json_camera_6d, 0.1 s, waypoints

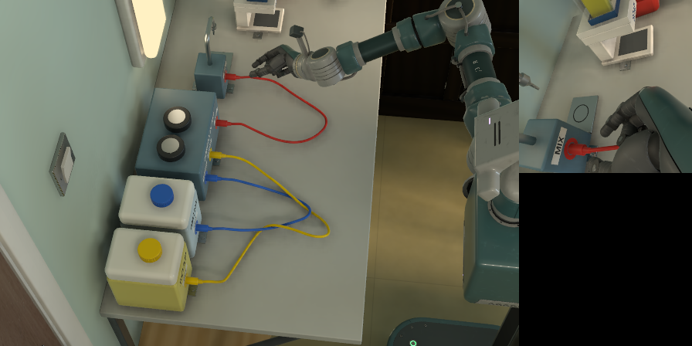R -9 -255 2112, -86 31 40, 14 -61 78, 14, tips 15 26 124, 15 68 126, 6 43 73, -10 41 65, -21 38 59. Base. Camera 1736, -4 -53 -85
{"arm": {"position": [-0.009, -0.255, 2.112], "rotation": [-0.487, -0.726, -0.485, 0.136, -0.612, 0.779], "gripper": 0.014, "thumb": [0.015, 0.026, 0.124], "index": [0.015, 0.068, 0.126], "middle": [0.006, 0.043, 0.073], "ring": [-0.010, 0.041, 0.065], "little": [-0.021, 0.038, 0.059]}, "base": [0.000, 0.000, 0.000]}

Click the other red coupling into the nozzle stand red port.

{"arm": {"position": [0.026, -0.272, 2.077], "rotation": [-0.489, -0.727, -0.482, 0.140, -0.611, 0.779], "gripper": 0.015, "thumb": [0.015, 0.026, 0.124], "index": [0.015, 0.068, 0.125], "middle": [0.007, 0.044, 0.074], "ring": [-0.010, 0.041, 0.065], "little": [-0.021, 0.038, 0.059]}, "base": [0.000, 0.000, 0.001]}
